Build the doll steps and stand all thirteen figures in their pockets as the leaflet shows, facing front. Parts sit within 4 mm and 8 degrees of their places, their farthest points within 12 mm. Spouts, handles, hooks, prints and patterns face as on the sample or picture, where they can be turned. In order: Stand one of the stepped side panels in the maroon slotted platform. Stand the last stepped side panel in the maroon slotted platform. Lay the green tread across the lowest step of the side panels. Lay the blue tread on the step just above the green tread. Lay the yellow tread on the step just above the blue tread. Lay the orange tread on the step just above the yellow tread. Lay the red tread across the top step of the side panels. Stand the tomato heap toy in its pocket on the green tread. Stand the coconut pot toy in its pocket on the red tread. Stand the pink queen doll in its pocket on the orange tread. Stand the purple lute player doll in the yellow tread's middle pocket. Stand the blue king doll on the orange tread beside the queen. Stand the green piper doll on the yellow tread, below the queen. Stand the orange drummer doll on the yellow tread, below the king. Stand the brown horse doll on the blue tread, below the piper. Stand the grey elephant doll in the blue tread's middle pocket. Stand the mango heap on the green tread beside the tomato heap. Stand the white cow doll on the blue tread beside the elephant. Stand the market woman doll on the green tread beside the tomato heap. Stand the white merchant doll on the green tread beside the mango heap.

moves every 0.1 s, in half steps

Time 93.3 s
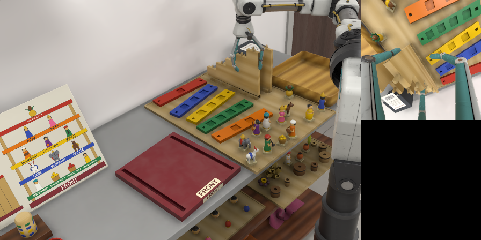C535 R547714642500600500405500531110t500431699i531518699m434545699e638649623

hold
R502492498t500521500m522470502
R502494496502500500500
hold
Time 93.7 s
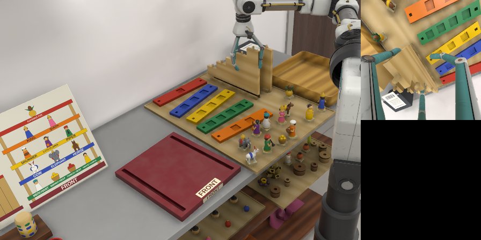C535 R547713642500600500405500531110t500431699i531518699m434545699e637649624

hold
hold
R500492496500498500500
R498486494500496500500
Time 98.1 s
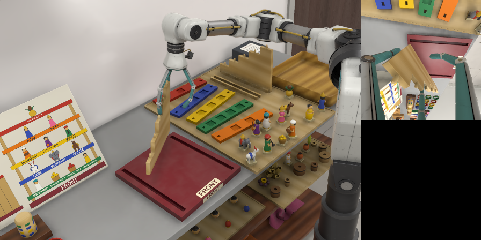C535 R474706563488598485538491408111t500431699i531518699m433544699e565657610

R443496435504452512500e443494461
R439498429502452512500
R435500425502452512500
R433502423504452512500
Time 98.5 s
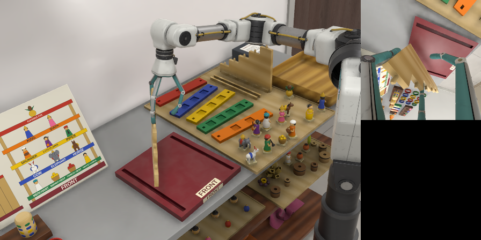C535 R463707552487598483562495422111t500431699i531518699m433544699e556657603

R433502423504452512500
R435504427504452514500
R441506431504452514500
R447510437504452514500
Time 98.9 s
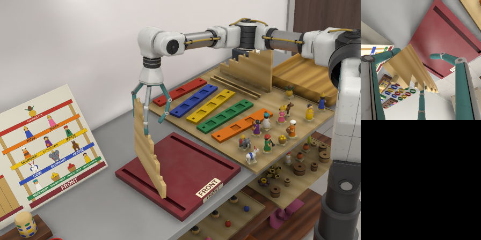C535 R453708541485597481581501442111t500431699i531518699m433544699e546657593

R451514443504452514500
R457518449504454514500
R463524455504458512500
R473526465504464510500
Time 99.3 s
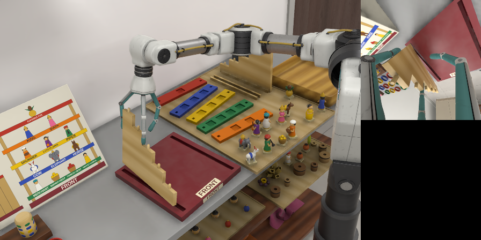C535 R445711533484597480593508464111t500431699i531518699m433544699e540658586

R480526474504472508500
R488520482502482506500
R494514490500490504500
hold
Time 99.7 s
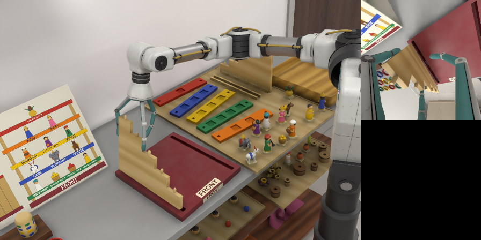C535 R443715530483596479596511474111t500431699i531518699m433544699e538660583

hold
hold
hold
hold
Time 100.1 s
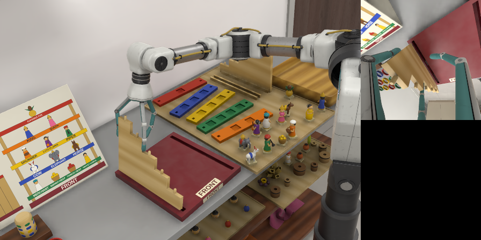C535 R443715530483596479596512475111t500431699i531518699m433544699e538661583

hold
R504498498
hold
hold
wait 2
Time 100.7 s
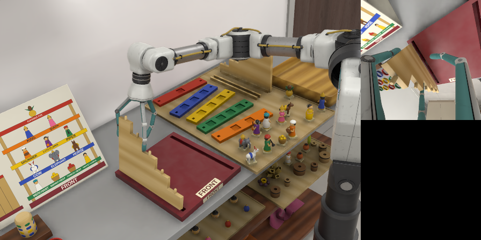C535 R443716530483596479596512474111t500431699i531518699m433544699e539661583

R504502502
R508506508500498498500
R510510512
R510510512
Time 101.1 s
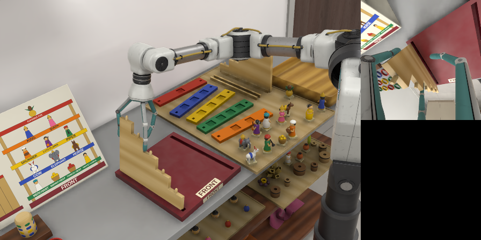C535 R444717532483596479596511475111t500431699i531518699m433544699e539661584

R508508508
R506506502
R508504504e508498510
R510504506
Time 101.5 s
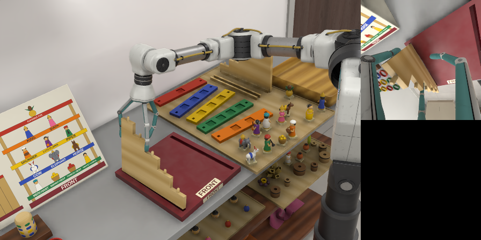C535 R445719533484596479596511475111t500431699i531518699m433544699e540662585

R506498502504500496500
R498494492510500492500
R484488478518500486500
R475486466526500480500
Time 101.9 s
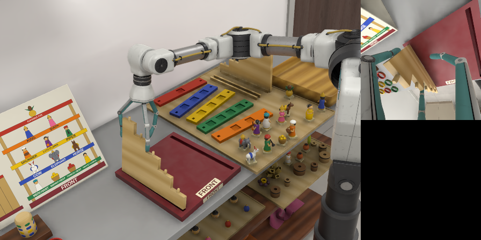C535 R445719534487598483597509476111t500431699i531518699m433544699e538660582

R469486459530500477500
R471488457528500479500
R479490466522500484500
R488492478514500490500
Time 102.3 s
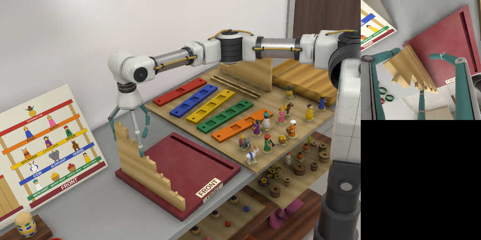C535 R440717528499600498597500476111t500430699i531518699m433544699e527653563

hold
R502498496504500498500
R502498498
hold
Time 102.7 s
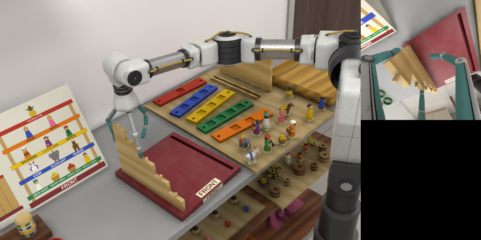C535 R440717528502600501597499477111t500430699i531518699m432544699e526652559

hold
hold
R502484498
R504474498500500502500
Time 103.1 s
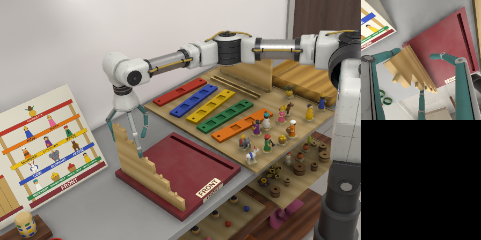C535 R440716528502600501597498477111t500430699i531518699m432544699e526652558

R506472502496500506500
R512480508490500510500
R520496516482500516500
R524506522476500520500
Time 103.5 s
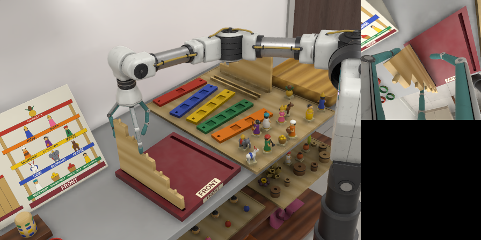C535 R441714529496600496597503477111t500430699i531518699m432544699e528652565

R526512524474500522500
R526512524476500520500
R520510516480500516500
R514506510484500512500
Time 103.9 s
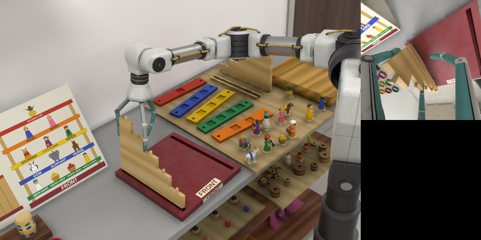C535 R444716532485597483596511476111t500430699i531518699m432544699e537659581

R510504504e523510530
R506500502494500504500
hold
hold
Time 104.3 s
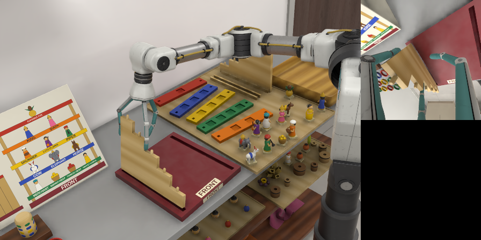C535 R444717533483596480596512475111t500430699i531518699m432544699e540660585

R502498496498500500500
hold
hold
R502500496
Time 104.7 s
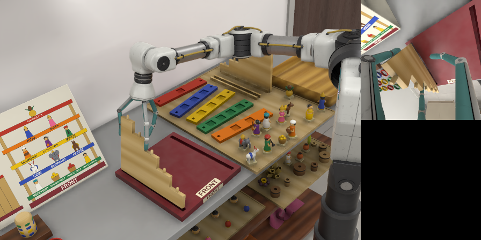C535 R444717533483596479596512475111t500430699i531518699m432544699e540660585

R502502494
R502504494
R504506496
R508504502
